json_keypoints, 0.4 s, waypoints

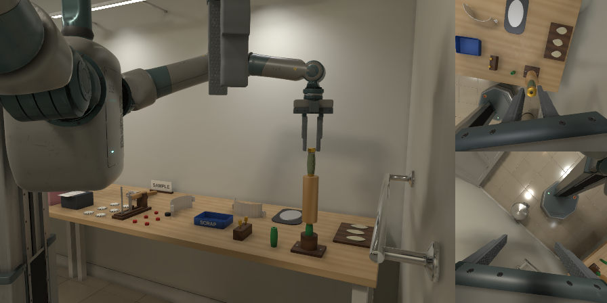R 327 -406 528, 0 0 -100, 0 100 0, 128. L 723 310 375, 0 0 -100, 96 -27 0, 34. Base. Camera 280 -780 491, 13 98 -11, 99 -14 0
{"right": {"points": [327.3, -406.6, 648.3, 327.1, -480.5, 528.2, 326.9, -332.5, 528.3]}, "left": {"points": [723.8, 309.6, 495.0, 749.5, 302.5, 374.9, 697.2, 317.2, 375.1]}, "base": [0.0, 0.0, 0.000]}

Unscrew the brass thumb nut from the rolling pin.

{"right": {"points": [326.8, -407.8, 647.9, 326.7, -481.6, 527.8, 326.6, -333.6, 528.0]}, "left": {"points": [723.0, 308.0, 495.9, 729.5, 282.2, 375.8, 716.1, 334.9, 376.0]}, "base": [-0.1, 0.1, 0.000]}
